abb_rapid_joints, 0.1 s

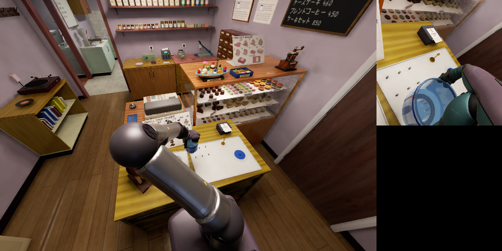R joints -50 44 -54 111 -4 30 77, 504 -44 324, -3 -2 -100, 40 -91 1, 85, tips 15 -2 126, 23 99 126, 7 97 125, -10 43 56, -22 42 51. Torso joints 909. Base. Camera 21 130 979, 68 -22 -70, -30 -95 0
MoveAbsJ [-50.4,44.0,-54.1,111.4,-4.2,29.8,77.4], vmax, fine, tool0;
g_MoveTo 84.9;
Set_thumb [14.9,-2.1,125.6];
Set_index [23.2,98.8,126.2];
Set_middle [6.6,97.0,125.5];
Set_ring [-10.4,42.6,56.0];
Set_little [-21.9,41.6,50.8];
Set_torso [909.4];
Set_base [0.0,0.0,0.0];

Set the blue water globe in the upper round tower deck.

MoveAbsJ [-58.2,40.9,-55.9,106.8,-4.9,39.7,79.2], vmax, fine, tool0;
g_MoveTo 69.9;
Set_thumb [15.5,21.0,127.1];
Set_index [23.3,90.3,128.8];
Set_middle [6.4,82.0,124.5];
Set_ring [-10.6,42.8,55.8];
Set_little [-21.1,40.8,51.6];
Set_base [0.0,-0.2,0.0];
